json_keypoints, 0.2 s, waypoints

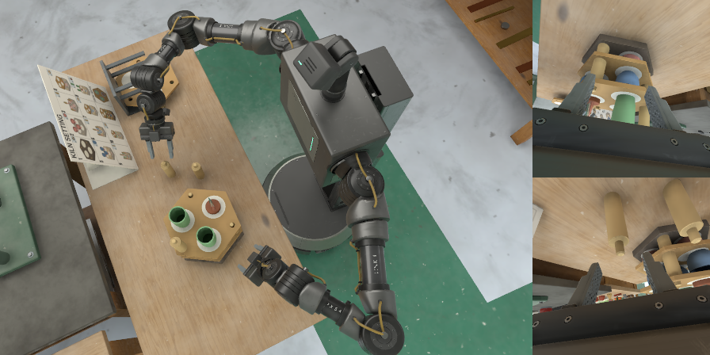R 590 -180 152, 21 57 -79, -94 35 0, 58. L 425 292 204, 29 -50 -82, 87 50 0, 71. Base. Camera 420 487 1495, -11 -31 -94, -93 37 -2
{"right": {"points": [564.5, -248.7, 247.0, 626.8, -193.6, 152.1, 553.5, -166.4, 152.0]}, "left": {"points": [390.2, 351.3, 302.7, 463.8, 314.3, 204.4, 385.2, 269.1, 204.3]}, "base": [0.0, 0.0, 0.000]}

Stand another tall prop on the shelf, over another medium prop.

{"right": {"points": [565.5, -247.5, 242.9, 627.8, -192.4, 148.0, 554.4, -165.2, 147.8]}, "left": {"points": [390.4, 351.6, 302.5, 464.0, 314.6, 204.2, 385.4, 269.4, 204.2]}}
